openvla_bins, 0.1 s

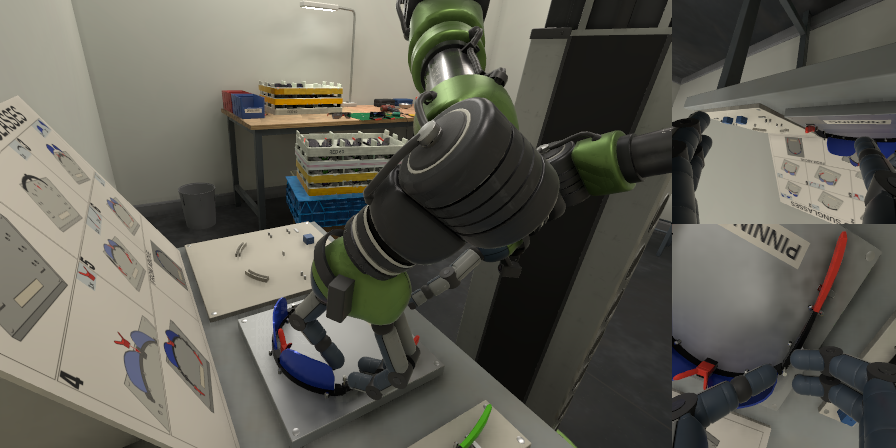R 12 151 352, -8 90 43, 88 27 -40, 11, tips 0 -14 129, 12 14 130, -12 13 130. L 114 60 505, -83 42 36, -14 47 -87, 126, tips 0 75 145, 12 -74 147, -12 -74 147. Base. Camera 313, 4 -90 -43

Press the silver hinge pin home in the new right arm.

128 128 128 127 128 127 22 128 128 128 128 128 128 128 128 128 128 128 128 128 128 128 255 128 128 128 128 128 128 128 128 128 128 128 128
